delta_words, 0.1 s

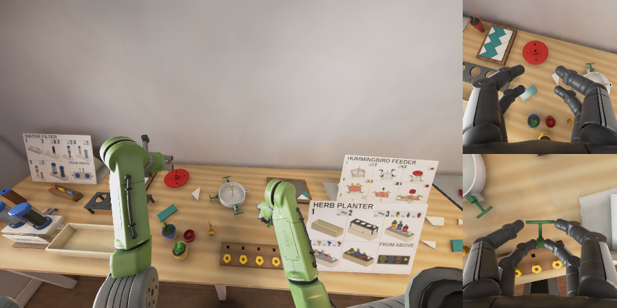R 165 640 331, 7 98 21, 96 -1 -27, 46, tips 18 -31 147, 18 30 147, -18 13 147, -18 -12 147. L -284 433 439, -12 76 63, 98 -1 18, 46, tips 18 31 147, 18 -31 147, -18 -33 147, -18 33 147. Base. Camera 763, 0 64 76, 100 0 0

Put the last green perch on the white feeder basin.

R left 14 up 1 away 53 tipaway 1 cw 15 tipright 1 open 1t500500500i500500500m500489496r500511496 L down 1 away 1 tipaway 0 close 1t500500500i500500500m500500501r500500500 B500500500
